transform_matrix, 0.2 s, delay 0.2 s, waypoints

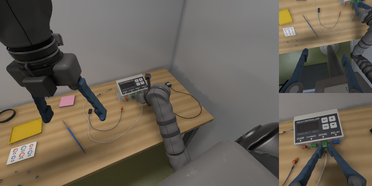R 534 -289 27, 69 -7 -72, -10 -99 0, 13. L 340 12 300, 0 0 -100, -44 -90 0, 124. Camera 91 -39 578, 61 -34 -71, -48 -88 0
right matrix: 0.716 -0.100 0.691 0.534 -0.073 -0.995 -0.069 -0.289 0.694 -0.001 -0.720 0.027; gripper: 0.013
left matrix: 0.898 -0.439 -0.001 0.340 -0.439 -0.898 -0.001 0.012 0.000 0.001 -1.000 0.300; gripper: 0.124

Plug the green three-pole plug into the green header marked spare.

right matrix: 0.716 -0.101 0.691 0.533 -0.074 -0.995 -0.069 -0.289 0.694 -0.002 -0.720 0.027; gripper: 0.032
left matrix: 0.898 -0.439 0.000 0.340 -0.439 -0.898 -0.001 0.013 0.000 0.001 -1.000 0.300
